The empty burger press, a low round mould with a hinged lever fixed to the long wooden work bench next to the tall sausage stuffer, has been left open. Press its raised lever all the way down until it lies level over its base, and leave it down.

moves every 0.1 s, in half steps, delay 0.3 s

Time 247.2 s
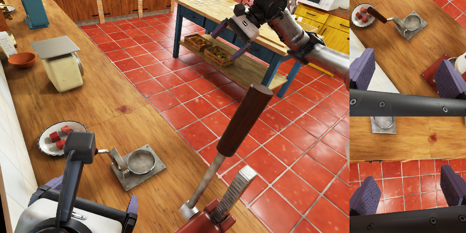C545 R547577409439578489438461568094e641584438 L477580278499566575596522482094e522595193

hold
B505497500
B516491500
B530484499
B538480499
B537481499
B527486499
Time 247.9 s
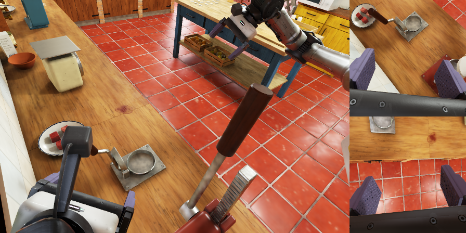C545 R545578412439578489438461568094e639584441 L474580282499567575596522482094e520595196

B511493500
hold
hold
hold
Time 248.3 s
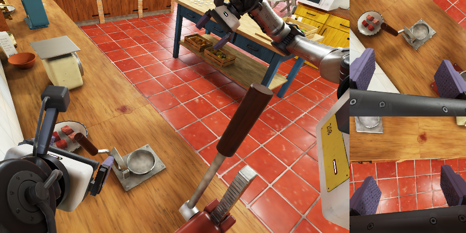C545 R535577426438578490439461568094e629584454 L464579296499566575596523481094e510595209

hold
hold
hold
hold
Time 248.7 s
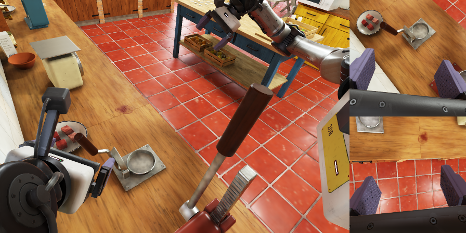C545 R535577425439578489438461568094e629584454 L465579294499566575596522481094e510595209

hold
hold
R489502487498502500500
R477504472496502500497
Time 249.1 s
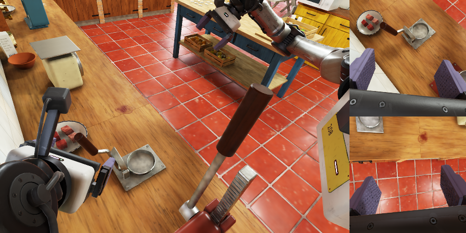C545 R536577425439578489438461568094e629584454 L465580295499566575596522481094e510595209

R461508454496504500500
R448510441494506499495
R436512426492508499500
R430514421490510501500
R427516417490510501500
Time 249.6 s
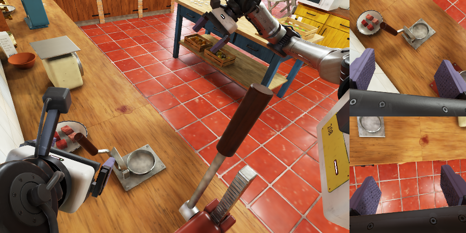C545 R531578420438578489440462571094e622586453 L465580295499566575596522481094e510595209

R427516417490508501496
R427516417492508501500
R427516417492508499500
R427516417490508499500
